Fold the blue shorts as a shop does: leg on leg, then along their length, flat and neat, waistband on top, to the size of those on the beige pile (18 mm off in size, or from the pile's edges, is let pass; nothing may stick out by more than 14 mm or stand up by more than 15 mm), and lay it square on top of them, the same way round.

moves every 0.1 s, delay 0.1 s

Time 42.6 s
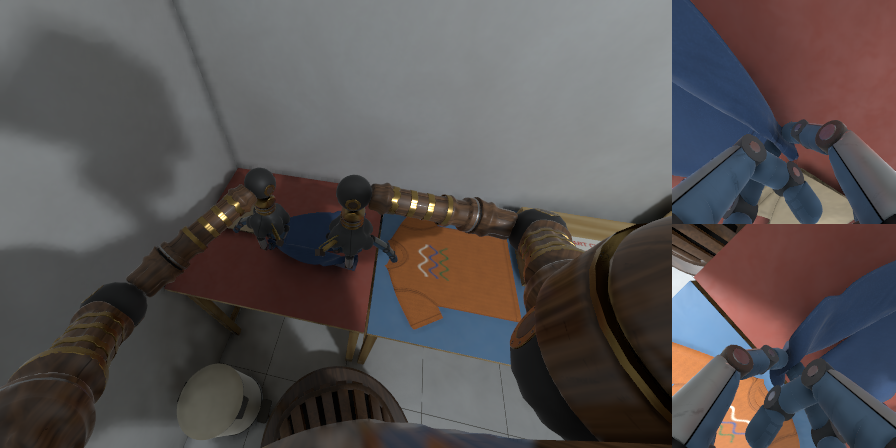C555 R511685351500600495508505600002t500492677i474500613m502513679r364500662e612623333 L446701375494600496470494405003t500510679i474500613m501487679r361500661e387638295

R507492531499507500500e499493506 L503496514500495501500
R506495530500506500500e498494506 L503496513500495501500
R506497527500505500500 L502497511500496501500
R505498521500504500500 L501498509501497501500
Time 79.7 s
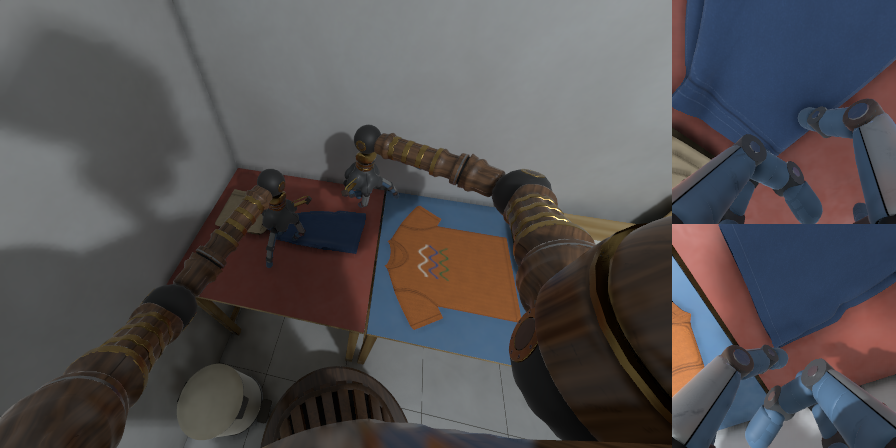C555 R524696416500600500486500599020t500492678i474500613m500532679r364500662e602611347 L453717392500600500596500471049t500534679i474500613m500465679r361500661e409648297

L499506499
hold
hold
hold
L500498498
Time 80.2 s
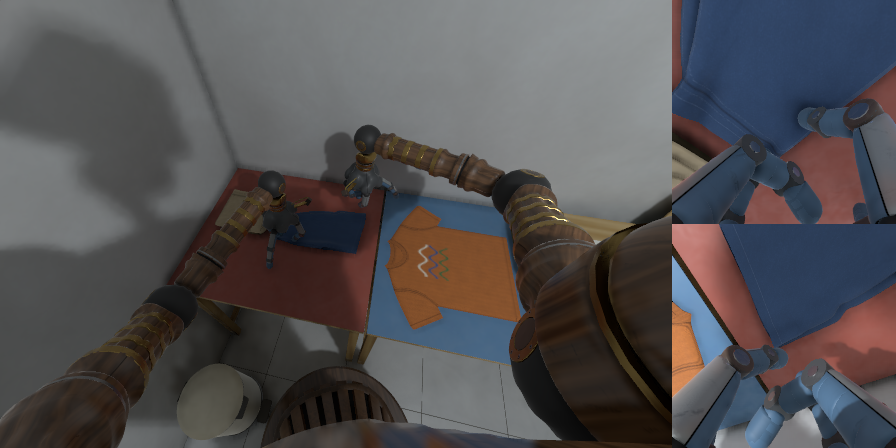C555 R524696416500600500486500599020t500492678i474500613m500532679r364500662e601611347 L452718393500600500596500471048t500534678i474500613m500467678r361500661e409648297

L500492498
L501487498e496496505
L504483497e497495505
L508484495e501496504
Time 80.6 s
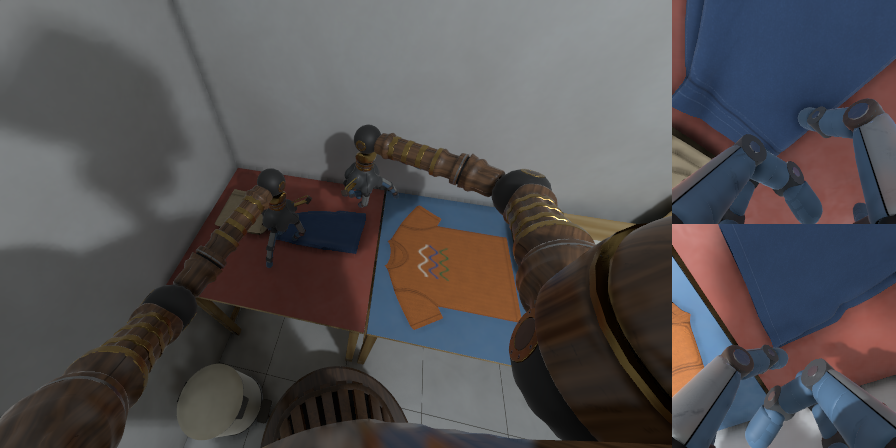C555 R524696416500600500486500599020t500492678i474500613m500532679r364500662e601610347 L453715392500600500596500471049t500534679i474500613m500465679r361500661e408647297

L513488494
L516493493
L515497493
L509499496
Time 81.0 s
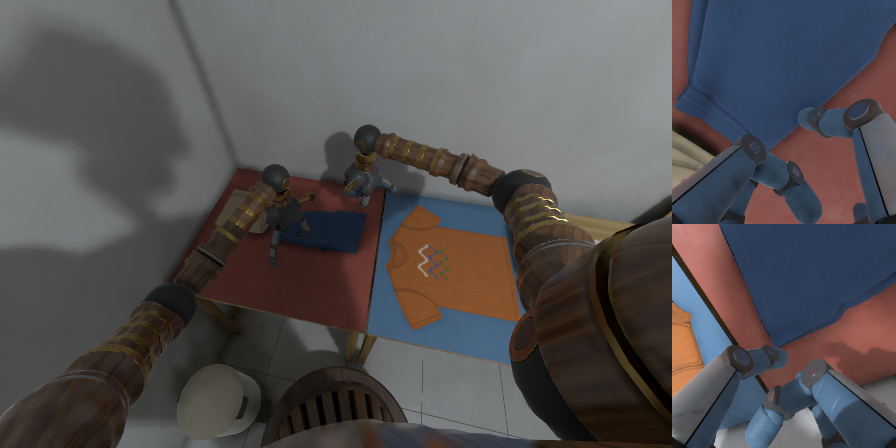C555 R524696416500600500486500599020t500492678i474500613m500532679r364500662e602611347 L458710390500600500596500471049t500534679i474500613m500465679r361500661e409647297

hold
hold
hold
L500502498
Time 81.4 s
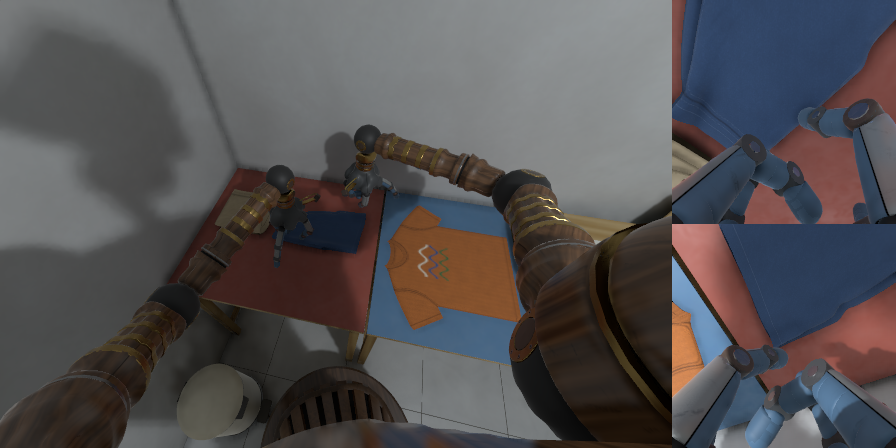C555 R524696416500600500486500599020t500492678i474500613m500532679r364500662e601610347 L460710389500600500596500471049t500534679i474500613m500465679r361500661e410648297

L500505498
L500507498
L500508499
L500509499
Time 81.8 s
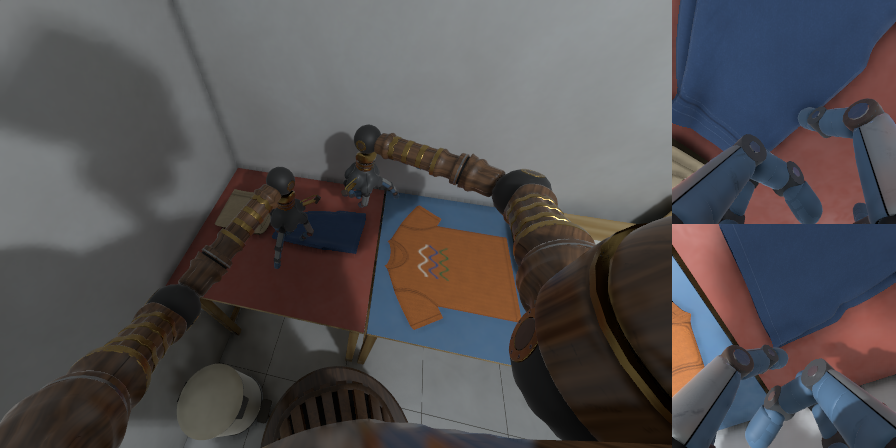C555 R524696416500600500486500599020t500492678i474500613m500532679r364500662e601610347 L461712389500600500596500471049t500534679i474500613m500465679r361500661e411648297

L499509498
L499508498
L500508498
L500507498
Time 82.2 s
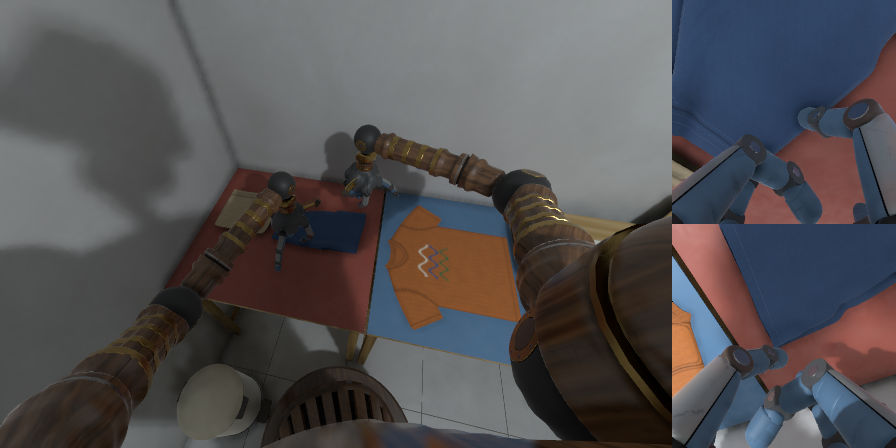C555 R524696416500600500486500599020t500492678i474500613m500532679r364500662e601610347 L461716389500600500596500471049t500534679i474500613m500465679r361500661e412649296

L500506498
hold
hold
hold
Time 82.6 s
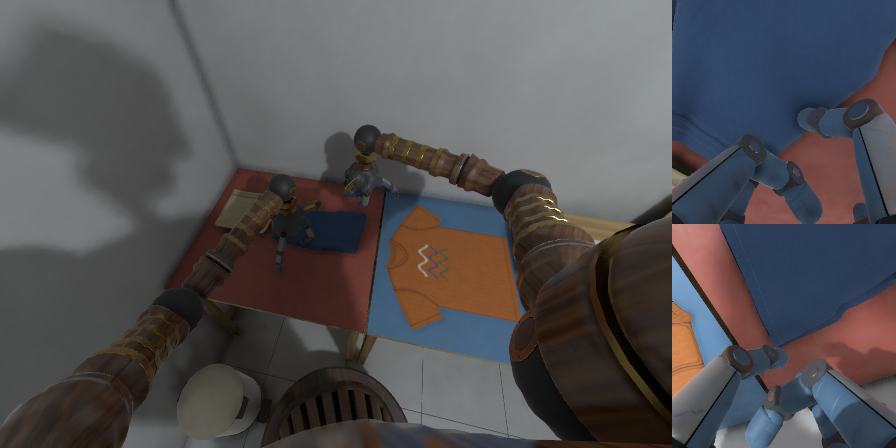C555 R524696416500600500486500599020t500492678i474500613m500532679r364500662e601611347 L461718389500600500596500471048t500534678i474500613m500466678r361500661e412650296

L499498499
L499493500e497495505
L499489501
L499486501
L499485501
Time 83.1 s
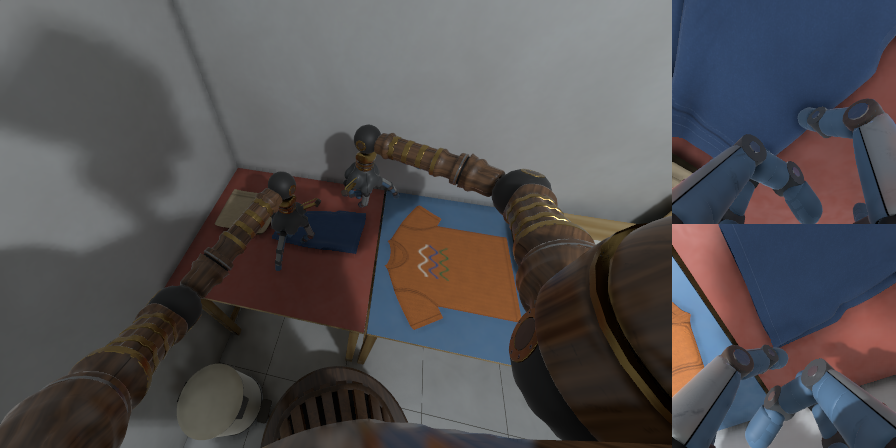C555 R524696416500600500486500599020t500492678i474500613m500532679r364500662e601610347 L461716389500600500596500471049t500534679i474500613m500465679r361500661e411648297

L499487503
L499492508
L499496514500499500500
L498497520
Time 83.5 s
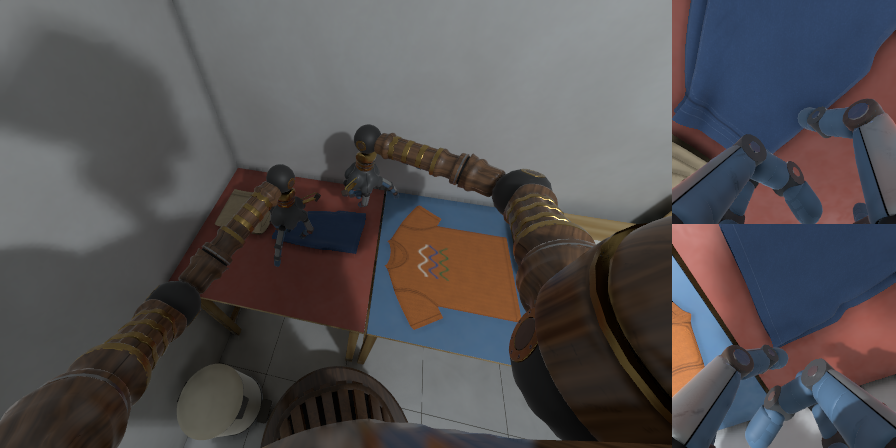C555 R524696416500600500486500599020t500492678i474500613m500532679r364500662e601610347 L461711391500600500596500471049t500534679i474500613m500465679r361500661e411646299

L497497523500498500500
L497498525
L497497526501498499500
L497497526e511478523
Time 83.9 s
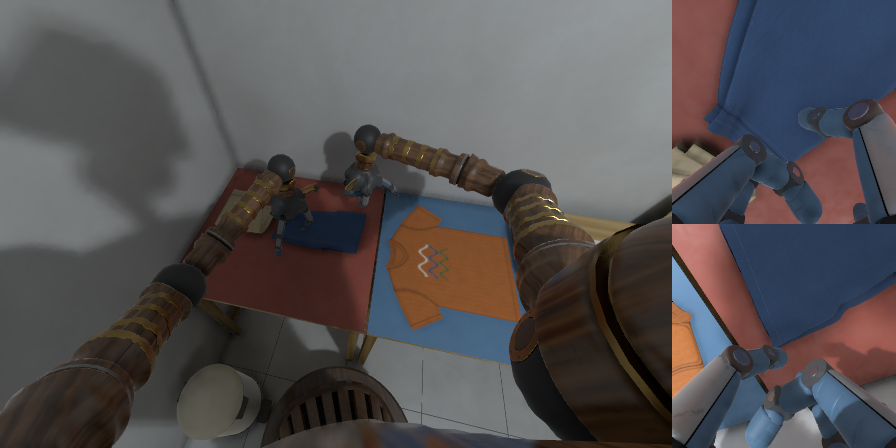C555 R524696416500600500486500599020t500492678i474500613m500532679r364500662e601610347 L460710402500600499596500473049t500534679i474500613m500465679r361500661e415640307

L497497524501499500500e512476522
L497497521e514479519
L498498516501499500500e513484515
L499503509
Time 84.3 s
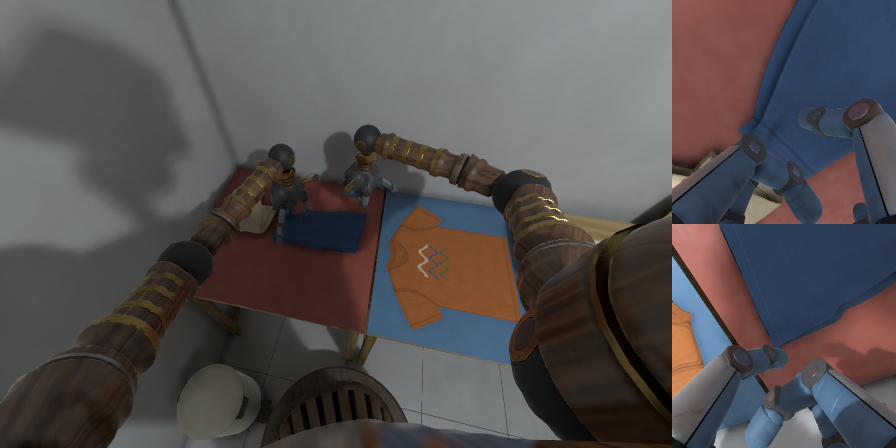C555 R524696416500600500486500599020t500492678i474500613m500532679r364500662e601610346 L459710413500600499597500475049t500534679i474500613m500465679r361500661e420631316

L499507504
L500510501
L500510501
L500509501
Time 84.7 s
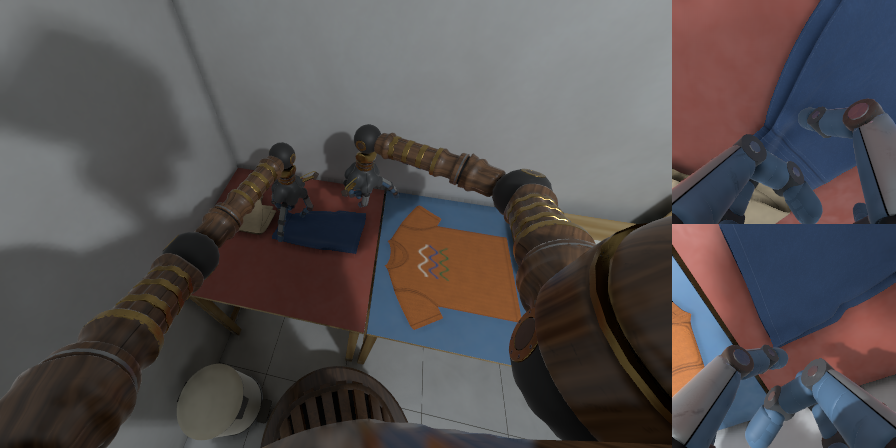C555 R524696416500600500486500599020t500492678i474500613m500532679r364500662e602610346 L459713416500600500597500475049t500534679i474500613m500465679r361500661e423628318

L500508502
L500507501
L500506500
L500505500
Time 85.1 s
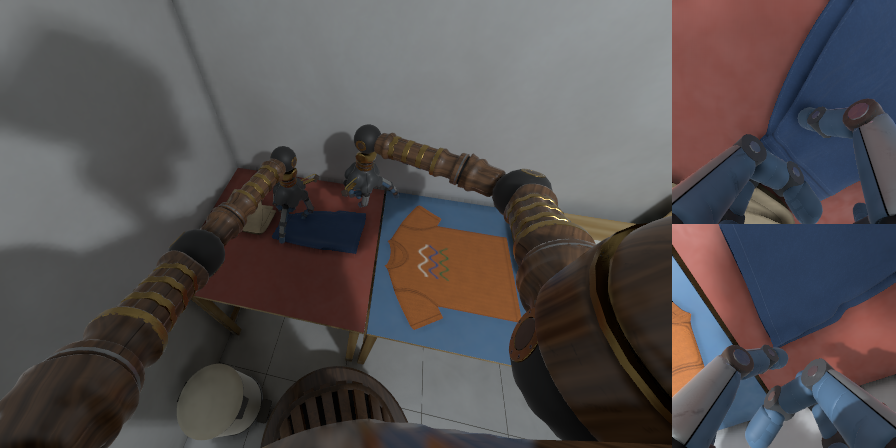C555 R524696416500600500486500599020t500492678i474500613m500532679r364500662e601610346 L459717417500600500597500475049t500534679i474500613m500465679r361500661e426627319

L499505499
hold
hold
L500496497
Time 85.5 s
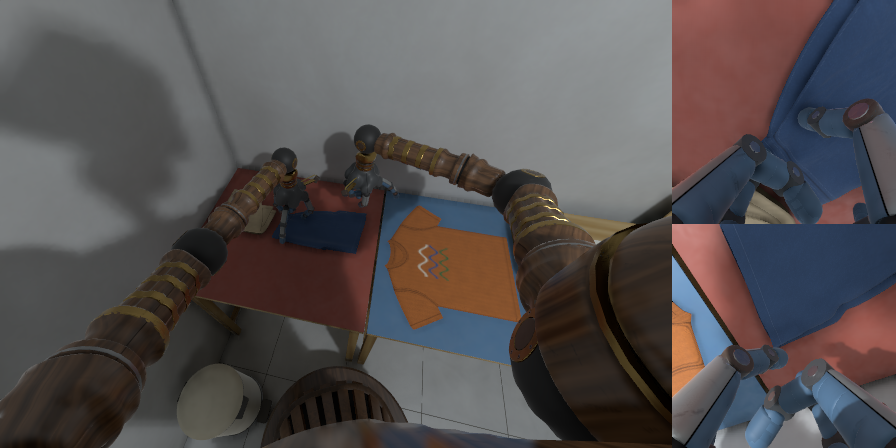C555 R524696416500600500486500599020t500492678i474500613m500532679r364500662e601610347 L459718418500600500597500475048t500534679i474500613m499467678r361500661e427627320

L501488497
L501483497
L502482495
L504487489
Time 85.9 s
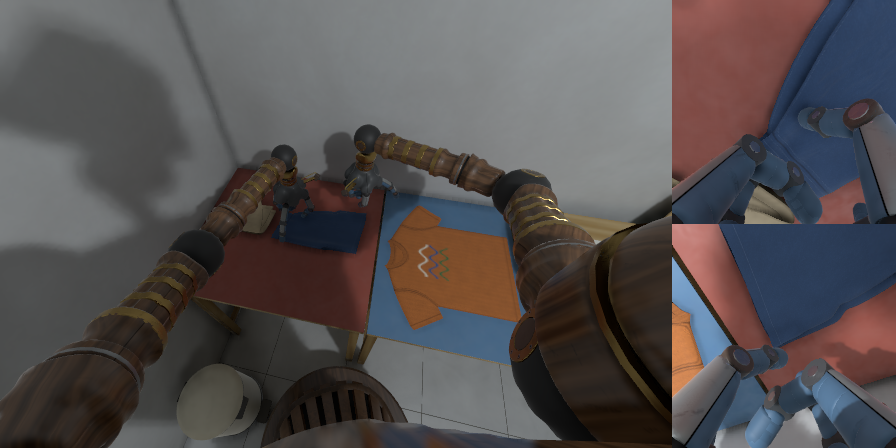C555 R524696415500600500486500599020t500492678i474500613m500532679r364500662e601610346 L460714417500600500597500475049t500534679i474500613m500465679r361500661e425627319

L507493484500501500500
L510495480500502500500e493509492
L512494476500503500500
L514494473499503500500
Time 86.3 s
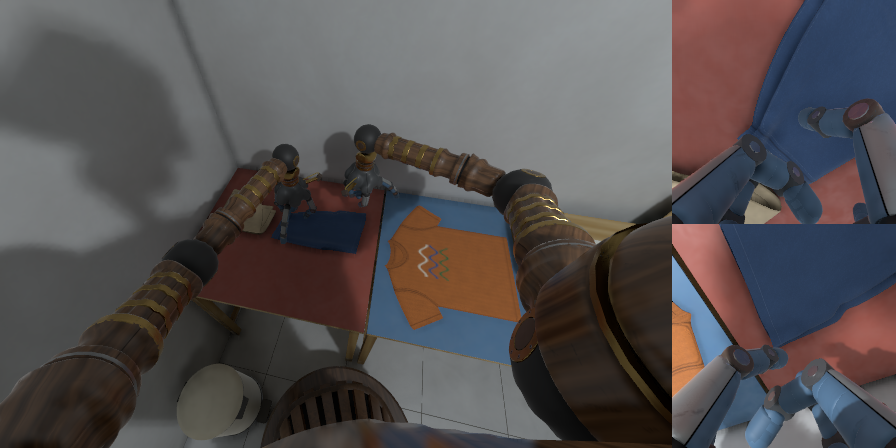C555 R524696416500600500486500599020t500492678i474500613m500532679r364500662e601610346 L463710412500600501597500474049t500534679i474500613m500465679r361500661e421632315

L515495472499503500500
L515494471499503500500
L515494470499503500500
L515494471500503500500e497511489
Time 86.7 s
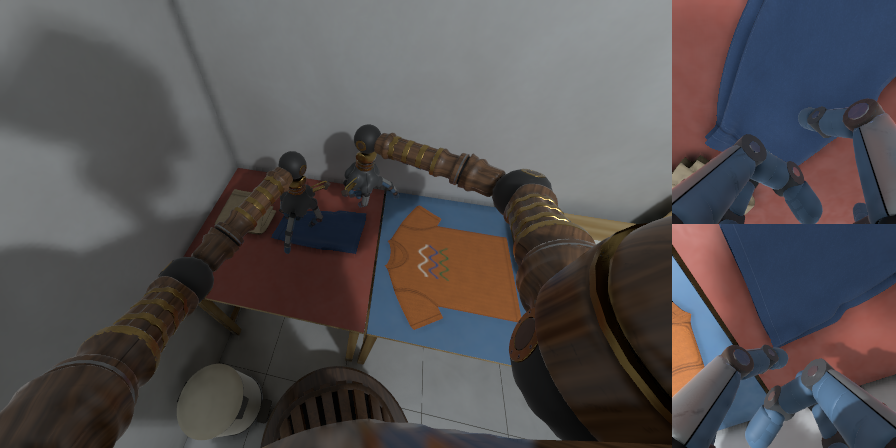C555 R524696416500600500486500599020t500492678i474500613m500532679r364500662e601610346 L470708400500600500595500469049t500534679i474500613m500465679r361500661e418640308

L515494471500503500500e497509490
L514494473499503500500
L513494476499503499500
L511496478
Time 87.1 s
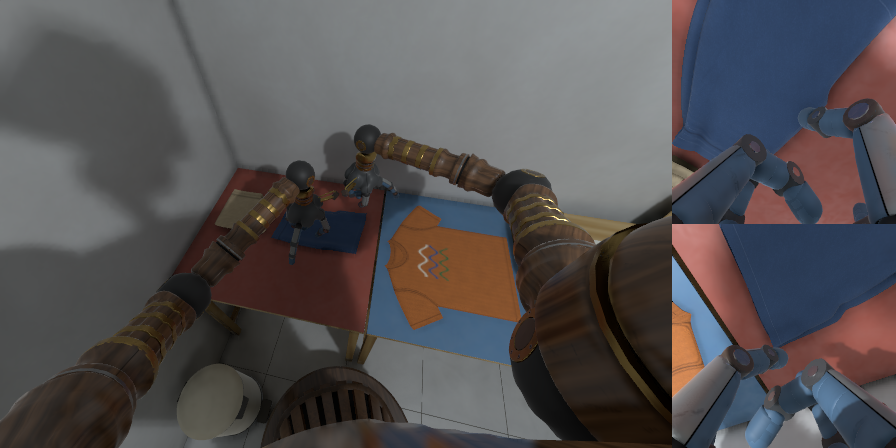C555 R524696416500600500486500599020t500492678i474500613m500532679r364500662e601610347 L476705388500600501594501465049t500534679i474500613m500465679r361500661e416646302

L508497483499502500500
L504498490
hold
hold
